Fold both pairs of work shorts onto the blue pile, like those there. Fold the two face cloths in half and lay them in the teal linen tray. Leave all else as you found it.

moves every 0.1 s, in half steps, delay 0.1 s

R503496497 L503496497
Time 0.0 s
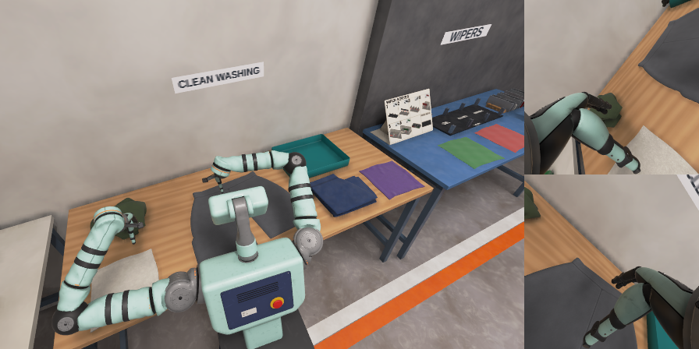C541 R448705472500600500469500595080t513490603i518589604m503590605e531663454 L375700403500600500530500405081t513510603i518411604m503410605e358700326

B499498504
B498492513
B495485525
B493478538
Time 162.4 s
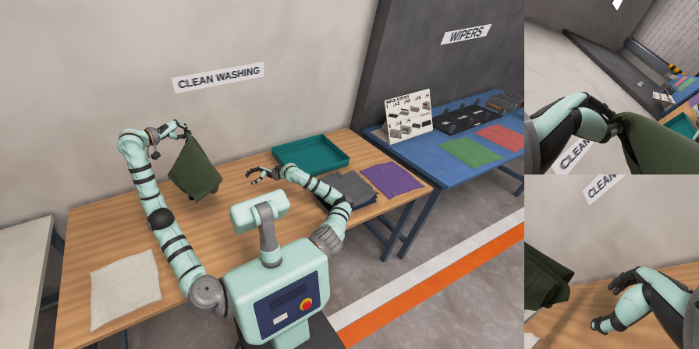C541 R482712488415532457455500589052t513507605i518572606m503572605e592730458 L427632463551569551451572451000t517465604i518451606m504461602e407681399

R439504486
R440504484t500498500i500501500
R440502484i500501500
R440502484i500502500m500501500
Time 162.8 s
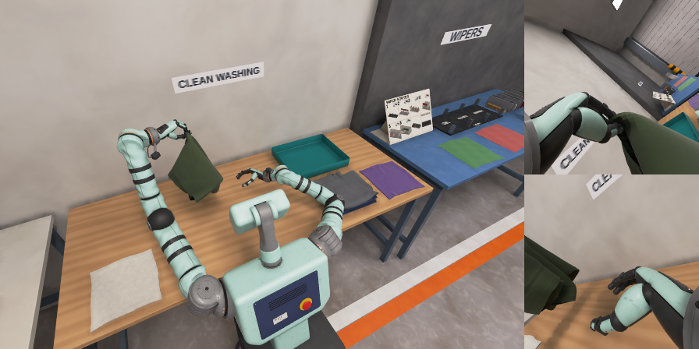C541 R470714485415532457455500589054t512506605i518573606m503573605e582731462 L426632463551569551451572451000t517465604i518451606m504461602e407681399

R440504484
R440504484t500499500m500501500
R440502484m500501500
R442502486t500498500i500501500m500501500
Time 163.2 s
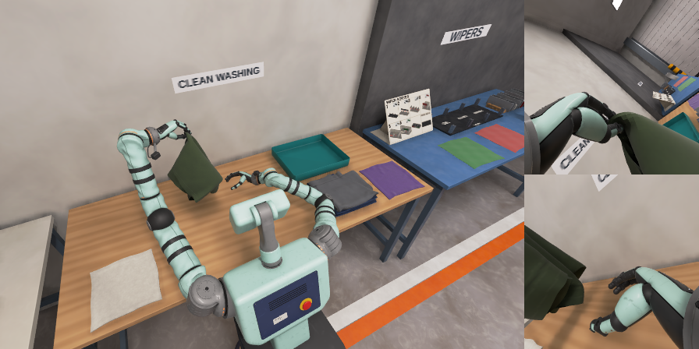C541 R456715482415532457455500589057t512505605i518574606m503574605e570733465 L427632463551569551451572451000t517465604i518451606m504461602e407681399

R443504485m500501500 L502496496
R446504485
R467500491
R491498495
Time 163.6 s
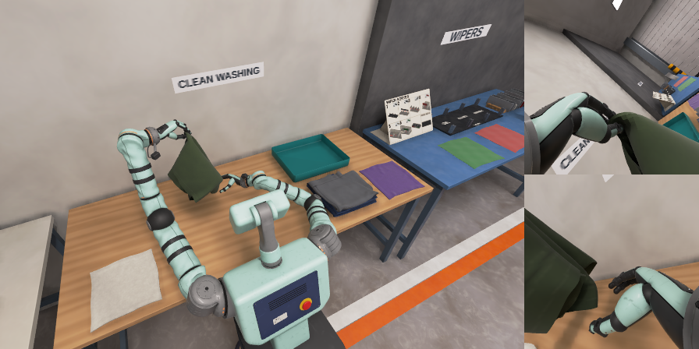C541 R442717479415532457455500589059t512503605i518575606m503575605e556735466 L426632463551569551451572451000t517465604i518451606m504461602e407681399

hold
hold
R503496497498500501500
hold
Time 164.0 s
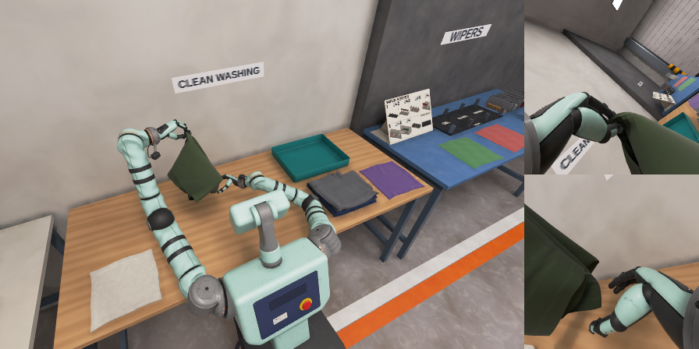C541 R442717479415531457455500589059t512503605i518575606m503575605e556736466 L427632463551569551451572451000t517465604i518451606m504461602e407681399

R500496497
hold
hold
R495494491i500501500
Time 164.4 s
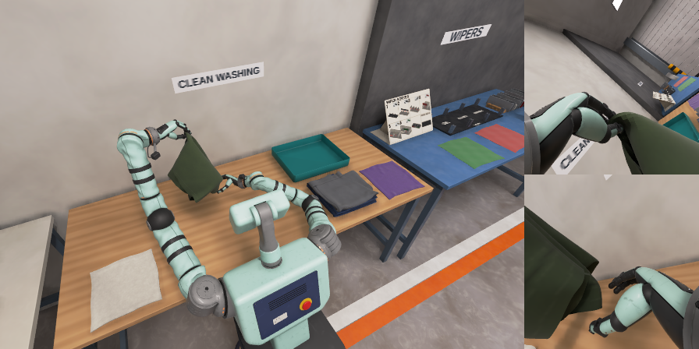C541 R442717479415531457455500589059t512503605i518575606m503575605e556736466 L427632463551569551451572451000t517464604i518451606m504461602e407681399

R487492485t501504500i500498500m500498500
R483492483t500501500i500499500m501500500
R483492483t500503500i500498500m500498500
R484492484t500499500i500501500m500501500
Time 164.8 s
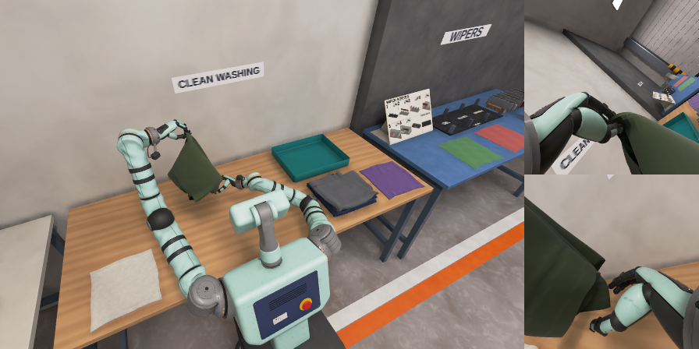C541 R439716477415531457455500589057t513505605i518574606m504574605e553736466 L427632463551569551451572451000t517464604i518451606m504461602e407681399

R487492485
R493494488i500501500m500501500
R498496494
hold
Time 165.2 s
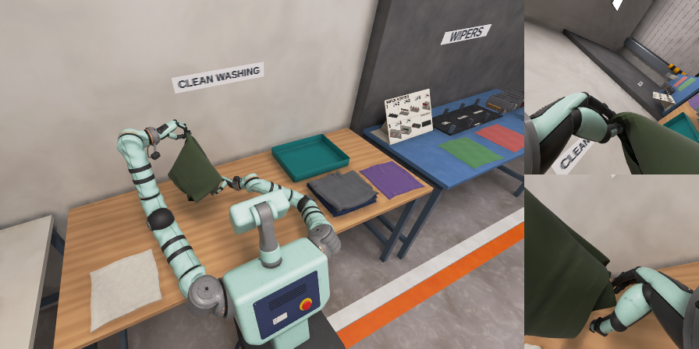C541 R436715474415531457455500589058t513504605i518575606m503575605e550736465 L426632463551569551451572451000t517464604i518451606m504461602e407681399

Rt500501500i500499500m500497500
Rt500502500m500499500
Rt501513500i500492500m500495500
Rt500500499i500501500m500499500
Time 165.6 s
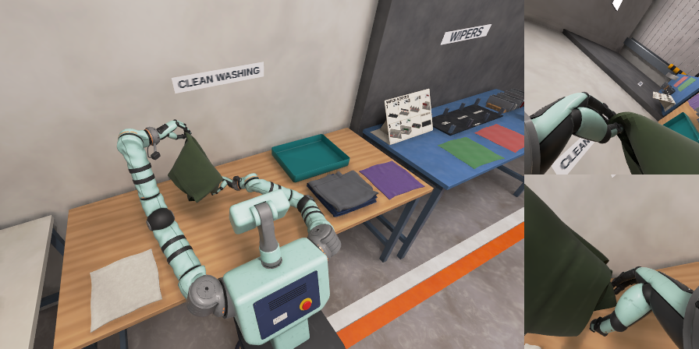C541 R436715474415531457455500589055t513506605i518574606m503573605e550736465 L427632463551569551451572451000t517464604i518451606m504461602e407681399

Rt500511499i500493499m500495499
Rt500495500i500501500m500501500
Rt500498500i500500499m500499500
Ri500501500
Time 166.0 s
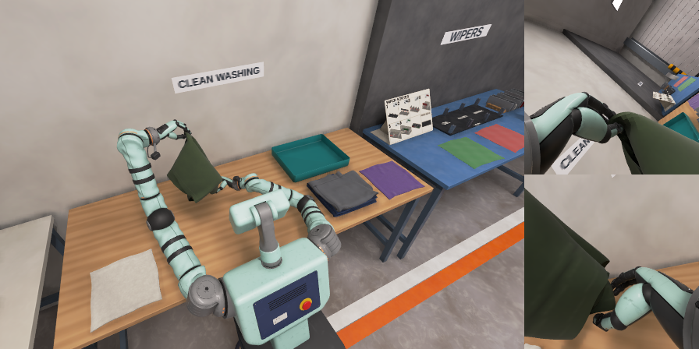C541 R436715474415531457455500589047t513511605i518570605m503571605e550736465 L427632463551569551451572451000t517464604i518451606m504461602e407681399

Rt500502500i500497500m500497500
Rt500505500m500499500
Rt501514499i500491500m500496500
Rt500503500i500498500m500499500
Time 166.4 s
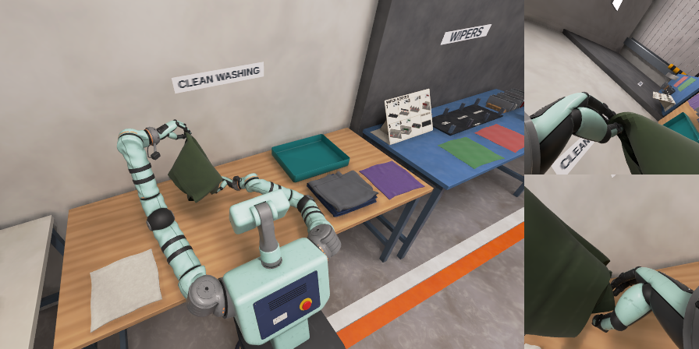C541 R436715474415531457455500589044t513512605i518568605m504569605e550736465 L427632463551569551451572451000t517464604i518451606m504461602e407681399

Ri500499500m500498500 Li497526487
Rt500502500i500497500m500498500
Rt500513498i500491499m500495500
Rt501523494i499485497m500493498
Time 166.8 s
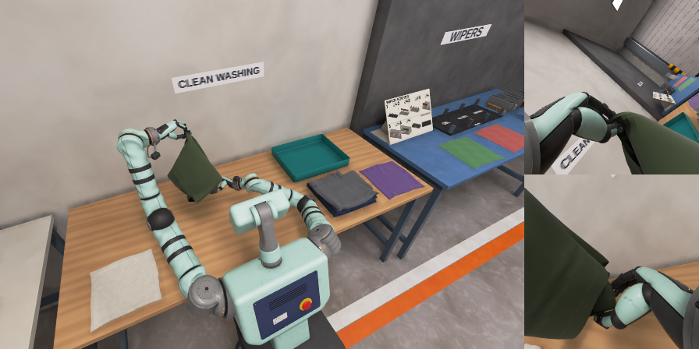C541 R436715474415531457455500589035t513517604i518563605m504566605e550736465 L427632463551569551451572451000t517464603i519451606m504462601e407681399

Rt502528490i499481494m500489497 Li497527486
Rt502517494i500487496m500491498
Rt501505499i500495499m500495500
Rt500499502i500498501
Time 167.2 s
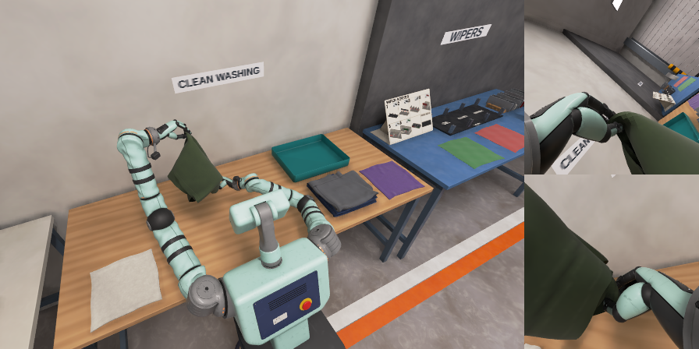C541 R436715474415531457455500589001t514538599i517549603m504555603e550736465 L427632463551569551451572451000t517463603i518450607m504462601e407681399

hold
Rt500498502m500499501
Rt500500501i500497500m500498501
Rt500501500
